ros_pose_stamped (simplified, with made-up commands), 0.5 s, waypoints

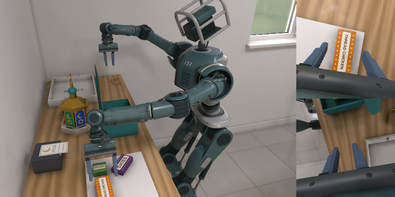R 497 -257 271, -1 19 -98, 100 7 0, 30. L 587 496 110, -3 51 -86, 100 5 0, 78. Base. Camera 571 1170 754, -19 -87 -45, -98 21 0
right_pose: {position: {x: 0.4965, y: -0.2568, z: 0.2710}, orientation: {x: -0.679, y: -0.728, z: -0.065, w: 0.069}}
right_gripper: {position: 0.0296}
left_pose: {position: {x: 0.5871, y: 0.4955, z: 0.1098}, orientation: {x: -0.665, y: -0.699, z: -0.180, w: 0.193}}
left_gripper: {position: 0.0778}
base: {forward: 0.0000, left: 0.0000, turn_left: 0.000}

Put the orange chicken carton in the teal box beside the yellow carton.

right_pose: {position: {x: 0.4971, y: -0.2573, z: 0.2713}, orientation: {x: -0.679, y: -0.727, z: -0.066, w: 0.075}}
left_pose: {position: {x: 0.5906, y: 0.5026, z: 0.0889}, orientation: {x: -0.641, y: -0.719, z: -0.177, w: 0.200}}
base: {forward: -0.0002, left: 0.0002, turn_left: 0.000}
